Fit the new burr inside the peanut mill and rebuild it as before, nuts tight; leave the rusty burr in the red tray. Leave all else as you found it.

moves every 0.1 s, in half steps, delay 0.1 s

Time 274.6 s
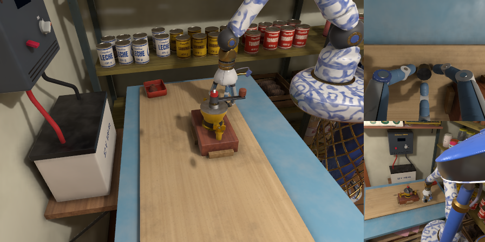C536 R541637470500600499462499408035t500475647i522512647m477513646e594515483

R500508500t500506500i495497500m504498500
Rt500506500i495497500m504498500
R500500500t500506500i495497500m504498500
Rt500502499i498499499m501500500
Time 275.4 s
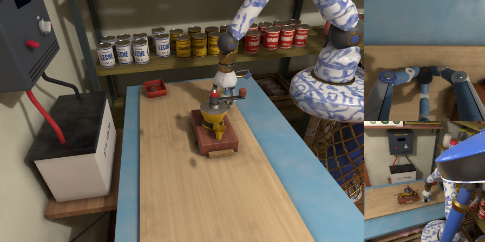C536 R541638470500600499462499408024t500481646i517510647m482511646e594516483

R500498500t500510495i486491492m513492493
R500492500t500508496i489493494m510494495
R500484500
R500470500500494500500
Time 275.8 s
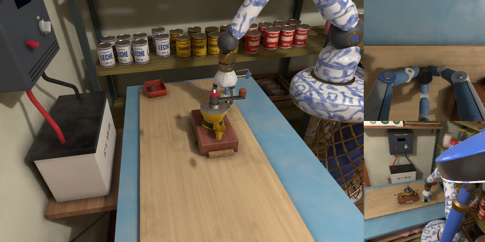C536 R541637470500600499462499408024t500481646i517510646m482510646e594515483

R499454498500486500500
R498436494500478500500
R497424487500472500500
R492416478500466500500t500510496i488492494m511494494
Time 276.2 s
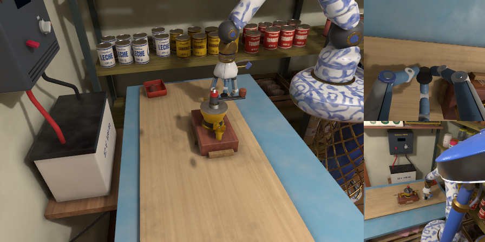C536 R540626469500600499473499404024t500481646i517510646m482511646e599512484

R488416471499464498500t500511496i487491493m513493494
R486420459499464498500t500512495i485490492m515492493
R485424452500464500500t500513494i484490491m515491492
R481428445500462500500
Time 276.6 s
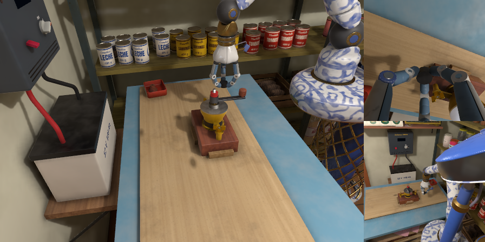C536 R538609462500600499500499400024t500481646i517510646m482511646e605507484

R477436440500464500500
R475442435500464500500
R475448429500464500500
R474454425500464500500
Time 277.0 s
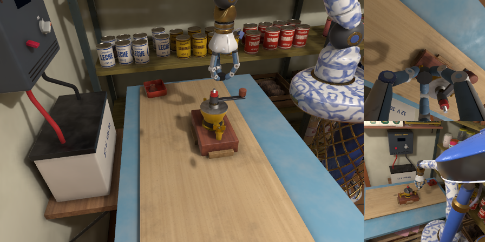C536 R533594447500600499530499404024t500481646i517510646m482510646e603509480

R472460423500464500500
R475472426500468500500
R478482432500470500500
R480496443498476501500t500511496i487491493m513493494
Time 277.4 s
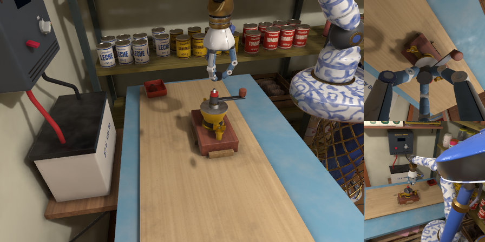C536 R528588433501600500550499413024t500481646i517510646m482510646e598513475

R483506456498480501500t500509496i489493494m510494495
R490510474498486501500
R497510487500492500500t500509496
R500506497
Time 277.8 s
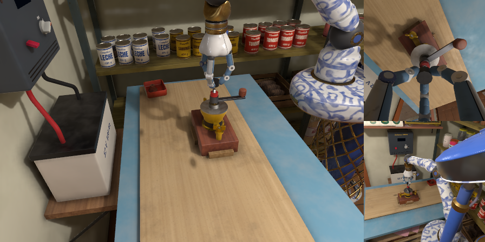C536 R525589425500600499561499421024t500481646i517510646m482511646e592519470

hold
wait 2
R498500501
R500504503
R500506503
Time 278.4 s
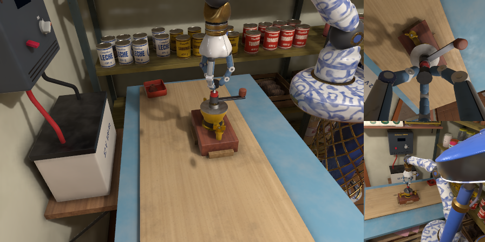C536 R525589425500600499561499421024t500481646i517510646m482511646e592519470

R501508502
R501510502
R501512502
R500512500
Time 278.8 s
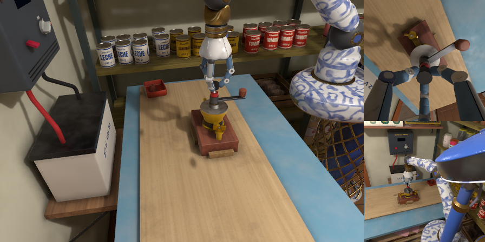C536 R525592426500600499561499421024t500481646i517510646m482511646e592519470

R500500500
hold
hold
hold
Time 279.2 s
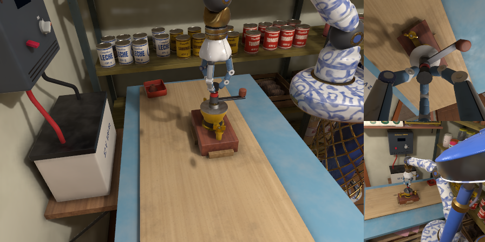C536 R525592426500600499561499421024t500481646i517510646m482511646e592519470

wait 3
R500502500
R500506500
R500510500
hold
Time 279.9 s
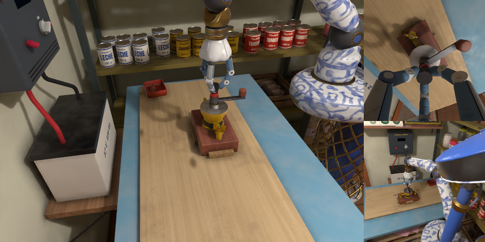C536 R525592425500600499561499421024t500481646i517510646m482511646e592519470

R500502500
Ri489492494
hold
R500500500500504500500
R500500500500540500500
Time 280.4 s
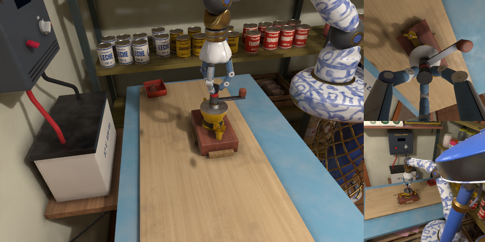C536 R525593425500600499561499421024t500481646i517510646m482511646e592519470

R500500500500584500500
R501500502500606500500i488492494m511493495
R501500502500610500500t500511495i486491493m512492494
R500500500500612500500t500512495i485490492m514491493
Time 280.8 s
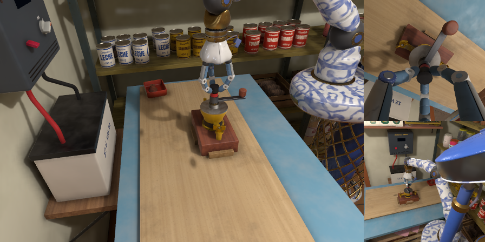C536 R525594425500600499495499400024t500481646i517509646m482511646e594518467

R498500501500612500500t500513494i484490491m514490492
R498500501500612500500
R500498500500610500500m513490493
R500498500500612500500
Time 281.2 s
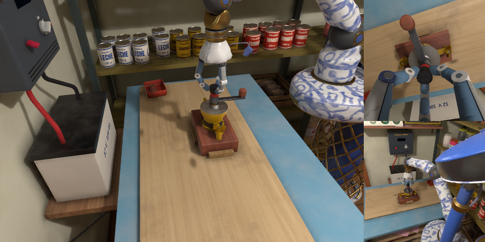C536 R525594425501600499424500435023t500481646i518509646m483511645e595518463

R501498502500612500500
R501498502500610500500
R498498501500612500500
R498498501500610500500i483492491
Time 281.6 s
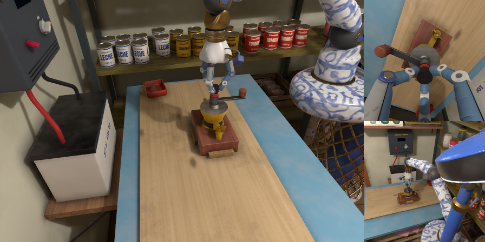C536 R525594425501600499400501501023t500481646i518509646m483511645e597518460

R500498500500610500500
R501498502501610502500
R500498503501612502500
R500498503500612500500
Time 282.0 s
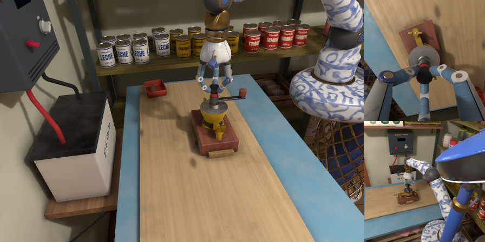C536 R525594425500600499432501573024t500481646i517509646m483510645e599518456

R500498503500612500500
R500498503500612500500
R501498502500612500500t500511496i486493494m511493495
R501498502500612500500t500504498i495497498m504497498
